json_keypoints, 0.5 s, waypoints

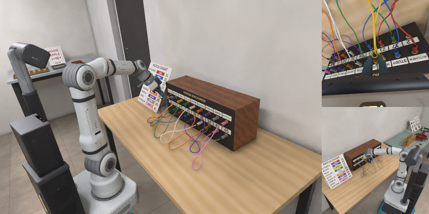R 527 10 205, 45 -35 -82, 60 80 -1, 13. Base. Camera -279 -789 682, 63 65 -43, 68 -72 -11
{"arm": {"points": [472.7, 51.4, 303.9, 516.8, -3.2, 205.2, 536.3, 23.1, 204.8]}, "base": [0.0, 0.0, 0.000]}

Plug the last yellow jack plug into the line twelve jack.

{"arm": {"points": [526.9, 130.8, 318.7, 588.4, 100.9, 219.6, 594.3, 120.0, 219.5]}, "base": [0.1, 0.0, 0.000]}
